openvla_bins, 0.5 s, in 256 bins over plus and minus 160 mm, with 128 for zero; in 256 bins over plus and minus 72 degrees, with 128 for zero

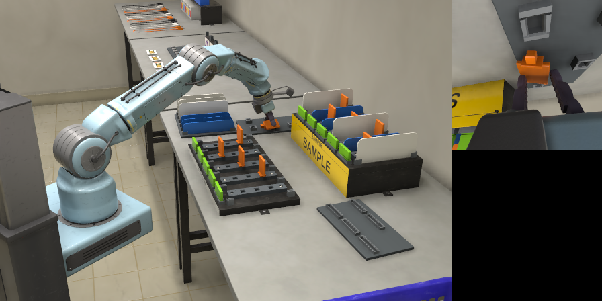R 164 -100 1917, 36 80 47, -25 -41 88, 35. Base. Camera 765, -1 -91 -42

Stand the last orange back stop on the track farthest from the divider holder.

118 125 121 128 134 132 206 128 128 128
